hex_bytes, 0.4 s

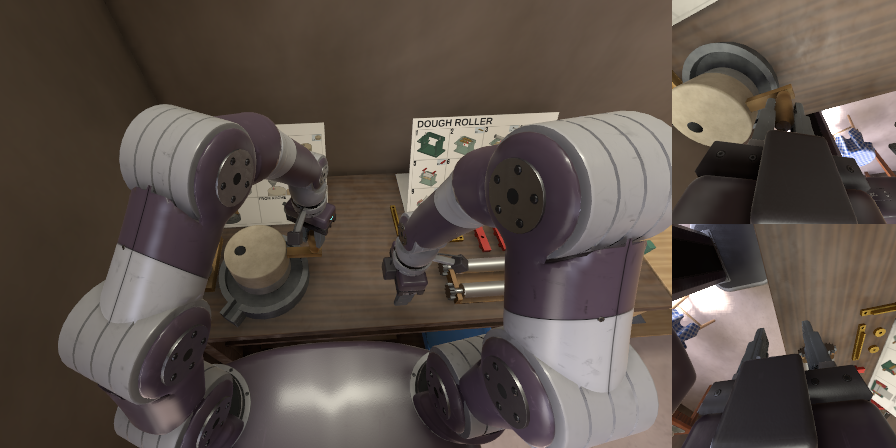R 136 624 267, 0 100 0, -6 0 100, 50. L -53 608 384, 0 100 0, 90 0 -44, 26. Base. Camera 799, 0 82 57, 100 0 0

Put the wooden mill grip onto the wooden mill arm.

80080080080080080078680480480A7FF7FB81C4D3800800800
